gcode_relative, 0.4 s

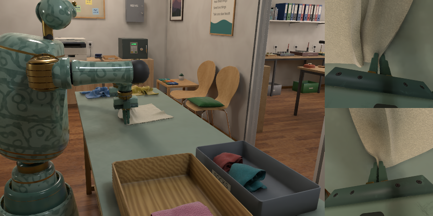R 425 47 16, 5 2 -100, 100 -5 5, 3. L 446 296 15, 7 0 -100, -99 8 -7, 7. Base. Camera 148 -1268 469, 32 91 -28, 95 -32 2

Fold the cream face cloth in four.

T1 G91 G1 X0.6 Y0.2 Z9.0 A0.0 B0.0 C0.0 S0.4
T2 G91 G1 X0.1 Y0.5 Z10.0 A0.0 B0.0 C0.0 S7.4
